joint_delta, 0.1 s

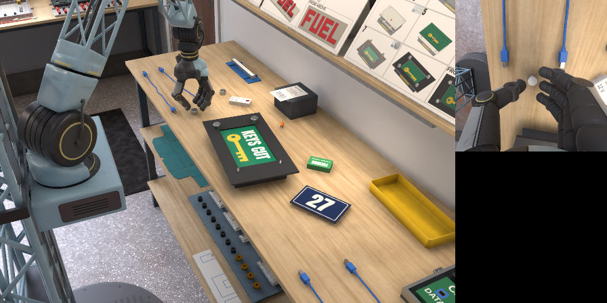R joints -33 34 12 111 -11 36 45, 513 411 44, 0 0 -100, 99 11 0, 25, tips 0 -22 174, 30 23 177, 0 26 177, -30 23 177. Torso joints 487. Camera 98 -1019 869, 29 77 -57, 93 -37 -2

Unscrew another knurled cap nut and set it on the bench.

R469460458497552535639511t500492502i500506501m500503501r500506501
